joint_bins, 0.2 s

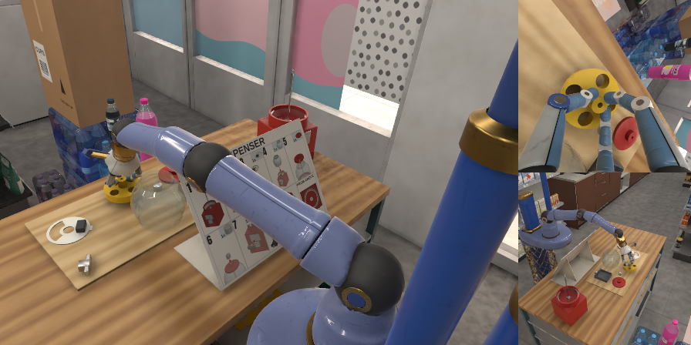R joints -13 71 -26 39 21 40 68, 840 24 76, 54 -10 -84, 27 -92 28, 15, tips 0 -19 147, 6 4 144, -17 12 147. Torso joints 573. Base. Camera -100 454 766, 56 -61 -56, -72 -70 5

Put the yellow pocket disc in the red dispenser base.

142 119 140 126 129 142 98 1 128 128 128 128 128 128 128 128 128 128 128 128 128
